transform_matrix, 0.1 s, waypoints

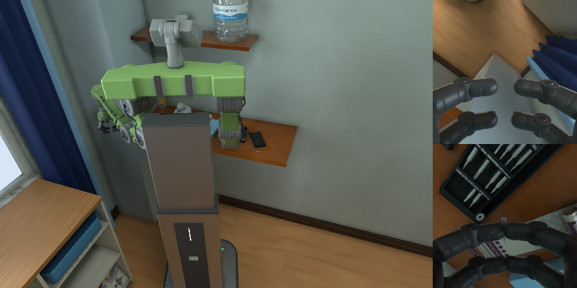R 562 -207 964, 25 -2 -97, -60 78 -18, 0, tips 18 -7 130, 18 7 130, -18 6 129, -18 -5 129. L 368 484 1069, 1 0 -100, -34 94 0, 14, tips 18 15 131, 18 -14 130, -18 -14 130, -18 15 130. Base. Camera -1094 -211 2093, 79 5 -61, 3 -100 -4
right matrix: -0.755 -0.604 0.254 0.562 -0.629 0.777 -0.024 -0.207 -0.183 -0.178 -0.967 0.964; gripper: 0.000; thumb: 0.018 -0.007 0.130; index: 0.018 0.007 0.130; middle: -0.018 0.006 0.129; ring: -0.018 -0.005 0.129
left matrix: -0.941 -0.339 0.008 0.368 -0.339 0.941 -0.002 0.484 -0.007 -0.004 -1.000 1.069; gripper: 0.014; thumb: 0.018 0.015 0.131; index: 0.018 -0.014 0.130; middle: -0.018 -0.014 0.130; ring: -0.018 0.015 0.130
base: 0.000 0.000 0.000

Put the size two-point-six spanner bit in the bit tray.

right matrix: -0.944 0.019 0.328 0.577 0.007 0.999 -0.036 -0.285 -0.329 -0.031 -0.944 0.958; thumb: 0.018 -0.002 0.127; index: 0.018 0.000 0.126; middle: -0.018 0.000 0.126; ring: -0.018 0.001 0.126
left matrix: -0.943 -0.334 0.001 0.368 -0.334 0.943 -0.006 0.485 0.001 -0.006 -1.000 1.069; gripper: 0.013; thumb: 0.018 0.016 0.129; index: 0.018 -0.015 0.130; middle: -0.018 -0.015 0.130
